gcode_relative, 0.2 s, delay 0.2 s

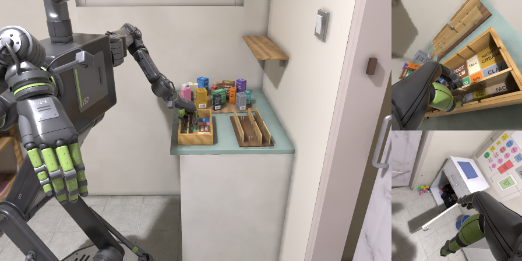R 317 -442 375, 0 -1 -100, 79 -62 0, 96, tips 15 -12 123, 21 106 124, 4 106 125, -13 107 122, -28 104 102. L 252 467 44, -3 18 -98, -86 -50 -7, 16, tips 14 -32 124, 23 -62 125, 6 -63 126, -10 -40 66, -22 -39 60. Base. Camera 663 -855 708, -24 86 -45, 96 27 0

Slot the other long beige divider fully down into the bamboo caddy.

T2 G91 G1 X14.7 Y5.0 Z23.5 A-1.2 B-0.1 C-1.0 S16.6
